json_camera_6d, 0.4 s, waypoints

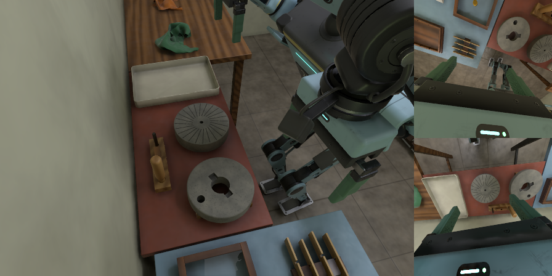R 52 -292 671, 1 61 79, 35 74 -58, 110. L 158 33 385, 1 61 79, -35 -74 58, 110. Base. Camera 751, -1 -61 -79
{"right": {"position": [0.052, -0.292, 0.671], "rotation": [0.938, -0.281, 0.205, 0.348, 0.738, -0.578], "gripper": 0.110}, "left": {"position": [0.158, 0.033, 0.385], "rotation": [-0.937, 0.281, -0.206, -0.348, -0.738, 0.578], "gripper": 0.110}, "base": [0.000, 0.000, 0.000]}

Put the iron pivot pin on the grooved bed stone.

{"right": {"position": [0.053, -0.292, 0.670], "rotation": [0.938, -0.281, 0.206, 0.348, 0.739, -0.577], "gripper": 0.110}, "left": {"position": [0.159, 0.033, 0.385], "rotation": [-0.937, 0.281, -0.206, -0.348, -0.739, 0.577], "gripper": 0.110}, "base": [0.031, 0.056, 0.054]}
